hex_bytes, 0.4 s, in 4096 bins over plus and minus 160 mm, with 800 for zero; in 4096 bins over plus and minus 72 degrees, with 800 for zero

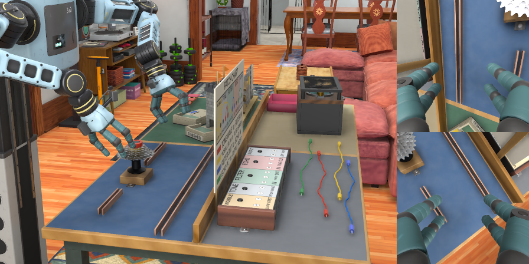R -214 473 1425, 48 85 24, 68 -18 -71, 61, tips 19 -39 131, 19 39 131, -19 39 131, -19 -38 131. L -83 485 1811, 39 88 -26, -87 45 21, 69, tips 19 43 131, 19 -43 131, -19 -43 131, -19 43 131. Base. Camera 1482, 0 29 96, 100 1 0

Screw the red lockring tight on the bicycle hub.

80080080080080080074380080080080080080080080080080080080058A68C7D58D78676C1606800800800800800800800800800800800800800800800
